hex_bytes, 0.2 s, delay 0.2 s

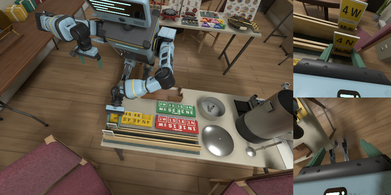R -305 591 637, 0 100 0, -95 0 30, 110. L -157 788 317, -10 50 -86, -99 0 11, 57. Base. Camera 833, 5 83 56, 100 -6 0

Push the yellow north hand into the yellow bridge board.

80080080080080080000082C7FE7EA800800800907800800800
